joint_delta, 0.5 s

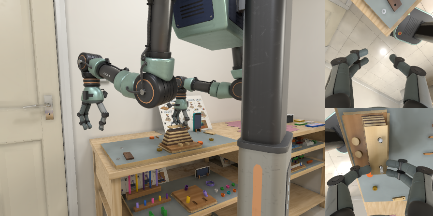R joints -12 9 114 8 -101 28, 349 -270 123, 1 0 -100, 91 -41 1, 30, tips 0 -24 130, 12 22 131, -12 22 131. L joints 6 -9 107 -10 -114 13, 436 199 191, 0 0 -100, -96 -27 0, 48, tips 0 33 146, 12 -32 146, -12 -32 146. Torso joints 870. Base. Camera -208 596 326, 62 -78 -10, -79 -62 -2

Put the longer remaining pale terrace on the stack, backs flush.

R498491484486518489485t500504498i500496499m500496499 L500500500500500500501t500500499i500500500m500500500
